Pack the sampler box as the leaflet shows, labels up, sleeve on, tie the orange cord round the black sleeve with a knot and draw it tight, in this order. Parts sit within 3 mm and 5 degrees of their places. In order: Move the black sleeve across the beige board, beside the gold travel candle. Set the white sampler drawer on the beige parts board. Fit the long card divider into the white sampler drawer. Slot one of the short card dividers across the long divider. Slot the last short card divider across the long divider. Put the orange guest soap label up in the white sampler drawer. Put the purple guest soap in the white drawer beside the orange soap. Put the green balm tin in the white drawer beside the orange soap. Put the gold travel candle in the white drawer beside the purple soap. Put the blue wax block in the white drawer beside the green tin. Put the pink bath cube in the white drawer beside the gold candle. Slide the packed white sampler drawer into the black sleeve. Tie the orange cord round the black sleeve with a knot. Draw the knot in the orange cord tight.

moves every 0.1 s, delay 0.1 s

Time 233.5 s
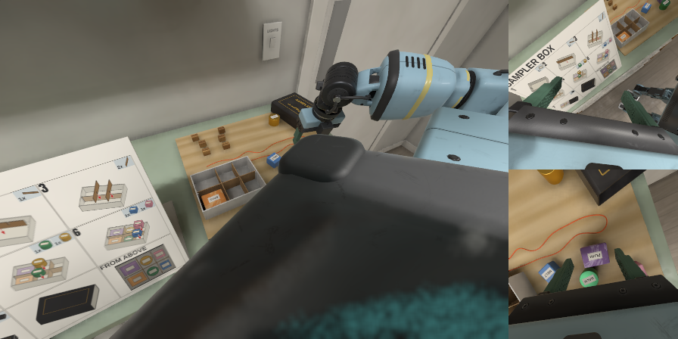C549 R540605375493596528597500524076e612541326 L425538251498579561590528466110e379541178 E451549

R500518500
R500511500
R500505500
hold
hold
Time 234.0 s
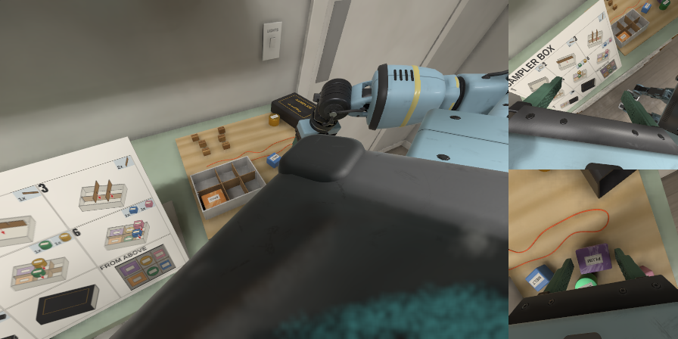C549 R540612374493596528597500524076e612541327 L425538251498579561590528466110e379541178 E451549

R501500500500500500477
hold
hold
hold
hold
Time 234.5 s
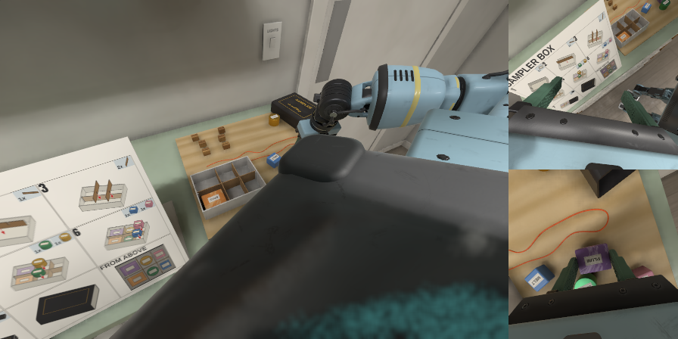C549 R541612374493596528597500524057e612541327 L425538251498579561590528466110e379541178 E451549

R500500500500500500495
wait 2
R500494500
R499487500
R498476500
R494467500500499500500e500503500
R481469499500498500500
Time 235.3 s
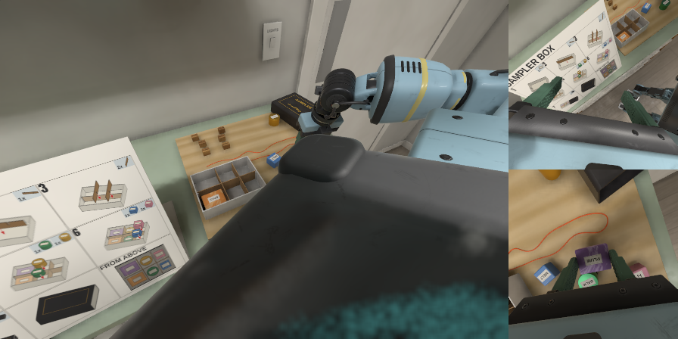C549 R540602375493596528597500524057e612541326 L425538251498579561590528466110e379541178 E451549

R467477498500498500500
R456486497500497500500
R450492496499496500500
R447495491499496500500
R449497485500497500500
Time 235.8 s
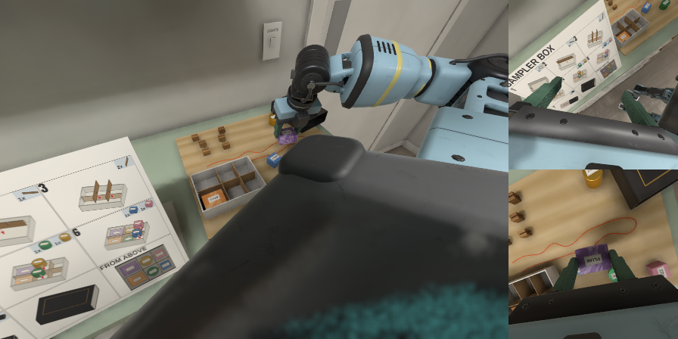C549 R516594372492596527595500530057e596544343 L425537251498579561590528466110e379541178 E451549

R450497481501497500500
R451498478500496500500e455503526
R453499475500496500500e454501523
R454500472500496501500
R456502469500497500500
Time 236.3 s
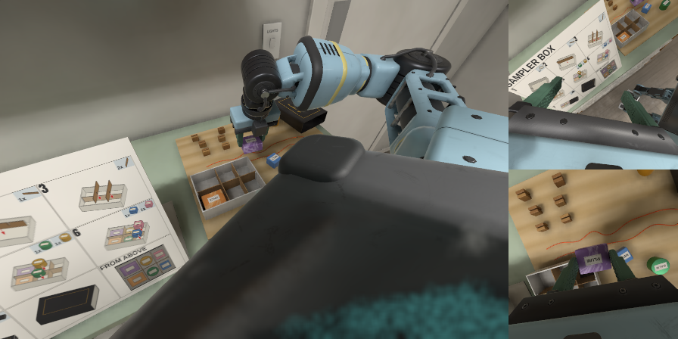C549 R490594359490596527593500536057e572545357 L425537250498580561590528466110e379540178 E451549

R457500468500497500500
R459503466499496500500
R461504465499496501500
R465506468500496501500
R472508473500497500500e461503499
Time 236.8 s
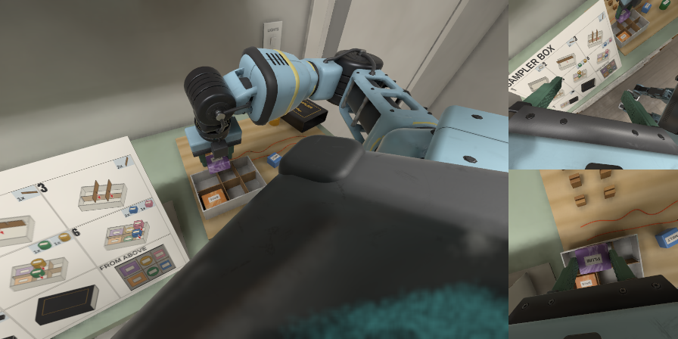C549 R469595342488596526591500542057e544548361 L425537250498579561590528466110e379540178 E451549

R483509483
R492508492500499500500
R498506498
hold
hold
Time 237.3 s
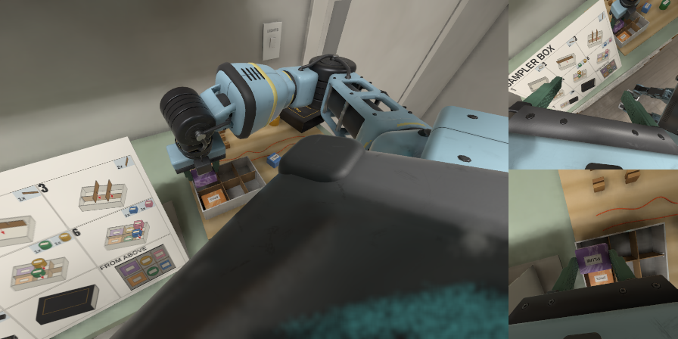C549 R463599337488596526590500544057e537550361 L425538251498579561590528466110e379541178 E451549

hold
R500502501
R501505503501500500500
R501510503
R501513502501500499500
R500512501
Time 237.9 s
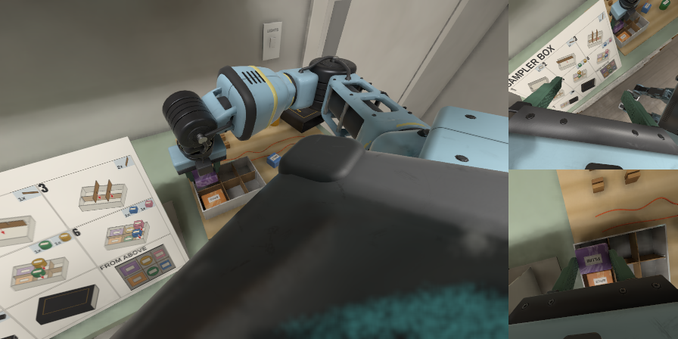C549 R464602338488596526590499544057e537551361 L425537251498579561590528466110e379541178 E451549

R499508500
R500504500
hold
hold
hold
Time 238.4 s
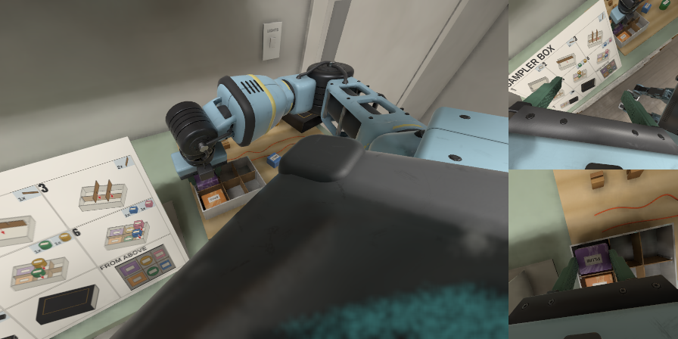C549 R464605338489596527590498544057e537552361 L425537251498579561590528466110e379541178 E451549

R500500499500500500510
R500500500500500500505
R500500500
hold
hold
hold
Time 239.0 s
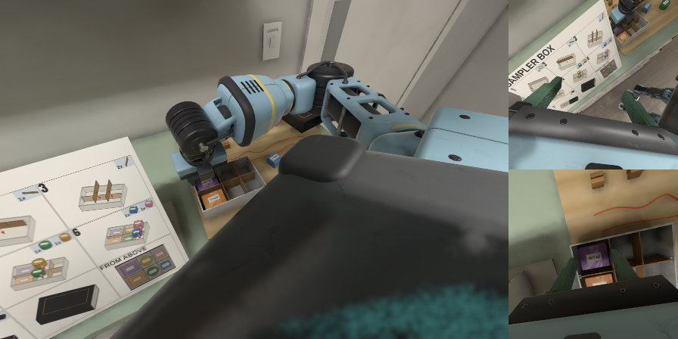C549 R464605338489596527590498544062e537553361 L425538251498579561590528466110e379541178 E451549

R501494500
R504487501
R514483504500502500500
R525483508499503500500
R537487512499503500500
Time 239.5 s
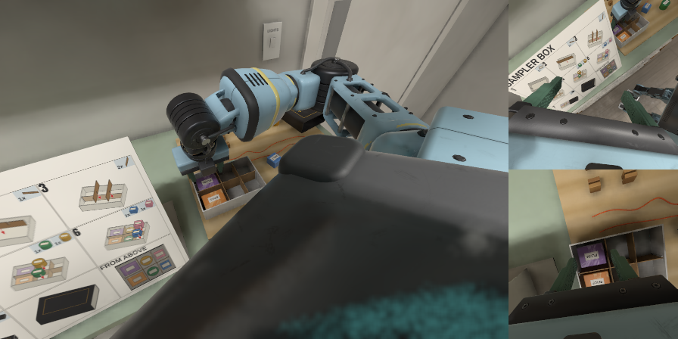C549 R468600339489596527591499542062e544550361 L425538251498579561590528466110e379541178 E451549

R545491514499504500500
R548495515498504500500e556491492
R548497517498504500500
R548499518499504499500
R548501518499505499500
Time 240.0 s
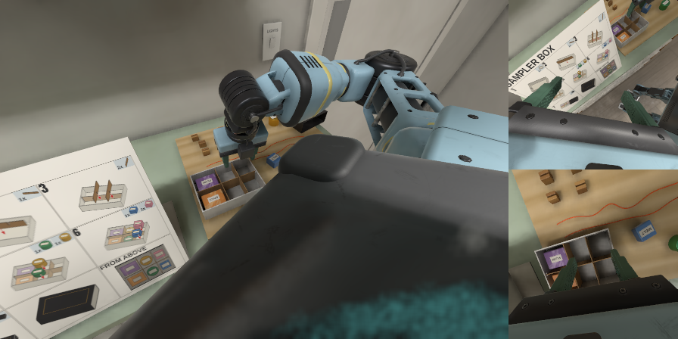C549 R492596348490596525593500536062e574546356 L425538251498579561590528466110e378541178 E451549

R546502520499505500500
R546503520499504500500
R547505517499504499500
R548507514499504499500
R548509510499504500500
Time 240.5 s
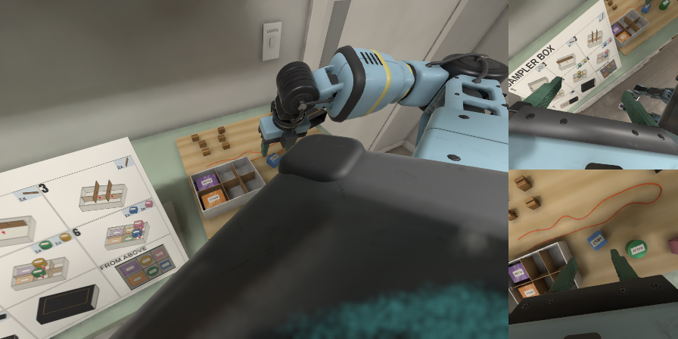C549 R518598357493597524596500528062e601543339 L425538251498579561590528466110e378541178 E451549

R545508506499504500500e537495461
R535506503499503500500
R523504502
R512503501500501499500
hold
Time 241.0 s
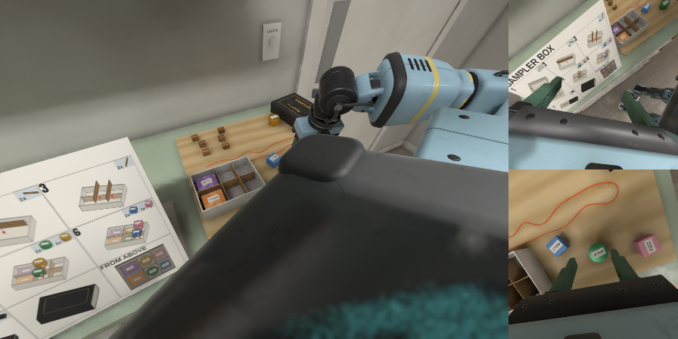C549 R537602360494597523597501523062e613541325 L425538251498579561590528466110e378541178 E451549

hold
hold
R500506501
R500513501
R501519501
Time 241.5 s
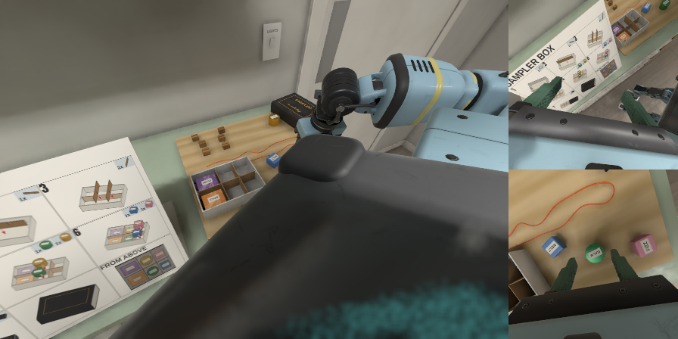C549 R537604360495597523597500523062e613541326 L425538251498579561590528466110e378541178 E451549

R501522501
R500518501
R500511500
R500505500
hold
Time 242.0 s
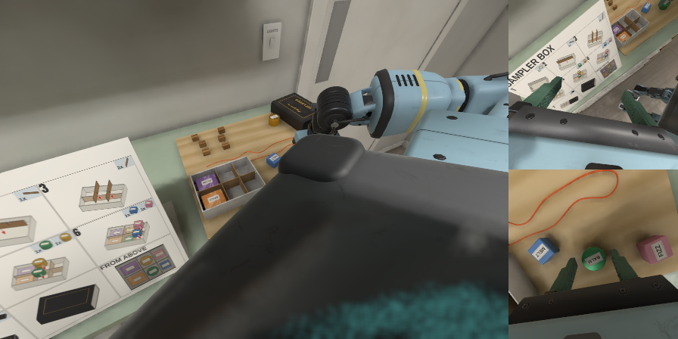C549 R537612360495597523597500523062e612540327 L425538251498579561590528466110e378541178 E451549

hold
R500500500500500500477
hold
hold
hold
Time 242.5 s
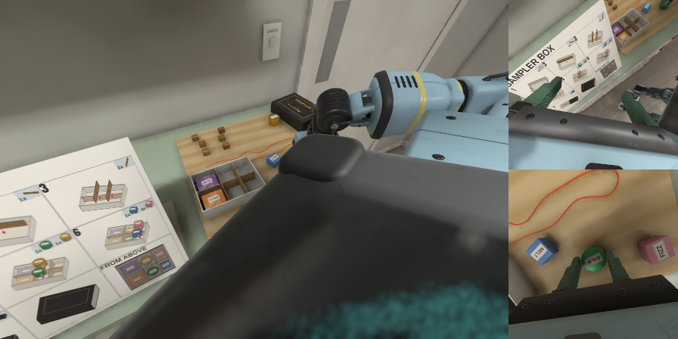C549 R537612360495597523597500523043e612540327 L425538251498579561590528466110e378541178 E451549

hold
hold
R500494500
R500487500
R499476500e503503496
R495468499
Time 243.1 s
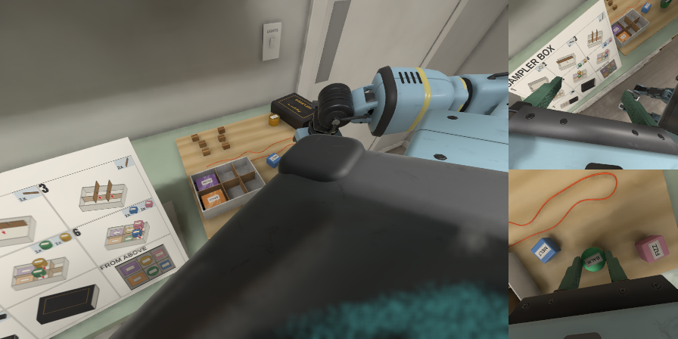C549 R537607360495597523597500523042e613541326 L425538251498579561590528466110e378541178 E451549

R482470497
R469476495
R459485492500501500500
R452491489
R450495484500501500500
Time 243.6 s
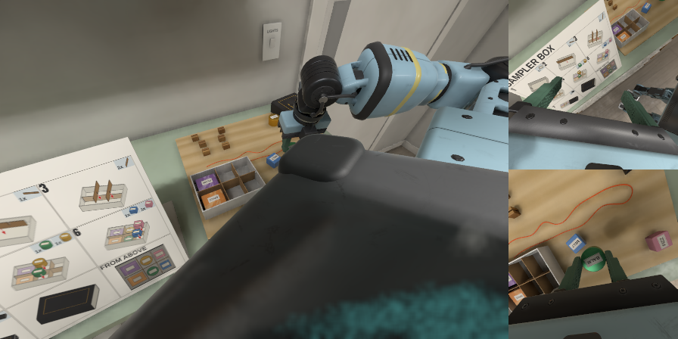C549 R520595357495597523598500522042e600543340 L425538251498579561590528466110e378541178 E451549

R451497480
R453499476500501500500
R455500473
R459502469500501501500e444504522
R463504466e443502516
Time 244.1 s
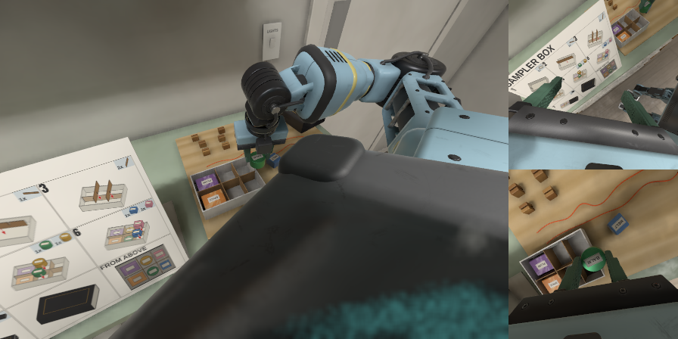C549 R495595343495597523598500520042e570547357 L425538251498579561590528466110e379541178 E451549

R469507466500501500500e448504512
R477509470
R487510481
R494508492
R498505498
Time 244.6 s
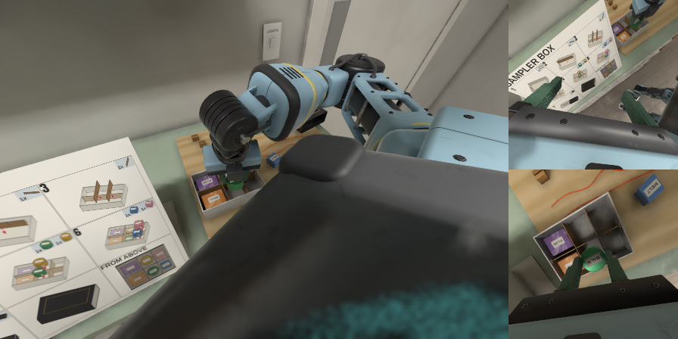C549 R484599331495597524598500519042e551550361 L425538251498579561590528466110e379541178 E451549

hold
hold
R500503500
R500506501499501500500
R500510501
R500513501
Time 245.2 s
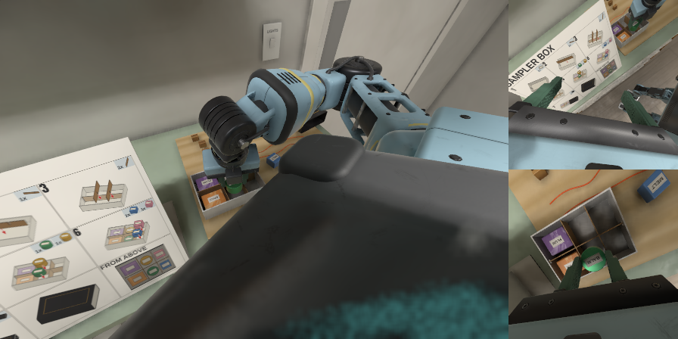C549 R484601331496597523598500518042e551551361 L425538251498579561590528466110e378541178 E451549

R500512500
R500507500
R500503500
hold
R500500500500500499500
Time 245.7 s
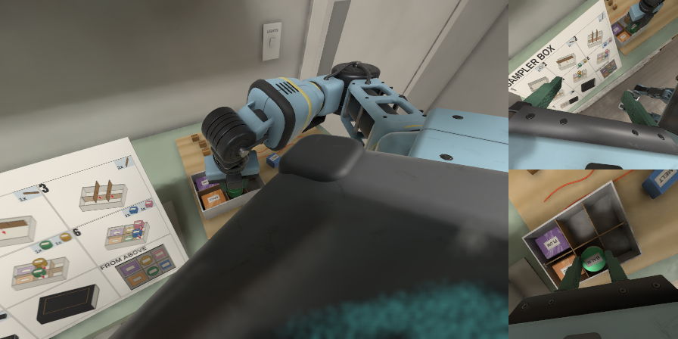C549 R484606331495597522598500518042e551553361 L425538251498579561590528466110e378541178 E451549

hold
R500500500
R500500500500500500510
R500500500500500500505
hold
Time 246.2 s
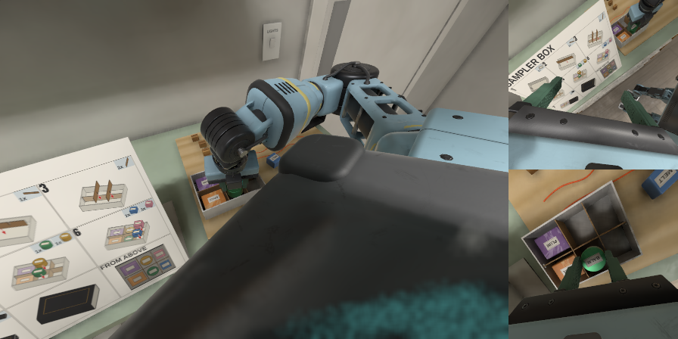C549 R484606331496597523598500518052e550553361 L425538251498579561590528466110e378541178 E451549

hold
hold
hold
R501493501500499500500
R502486505500497500500
R506483516500492501500
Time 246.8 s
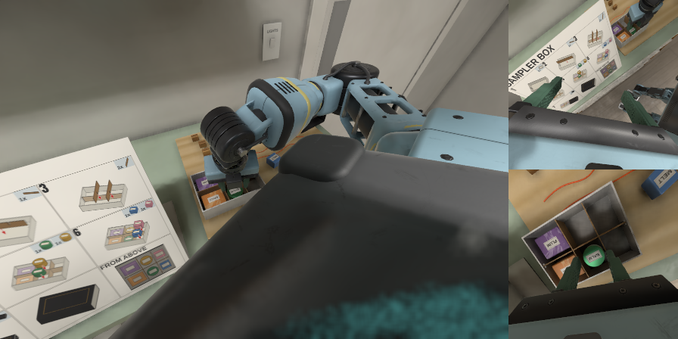C549 R484604332496597522598500519047e552551361 L425538251498579561590528466110e378541178 E451549

R510483528500485501500
R514487540501479501500
R516491547501475501500
R518494550501473501500
R518495550501473502514
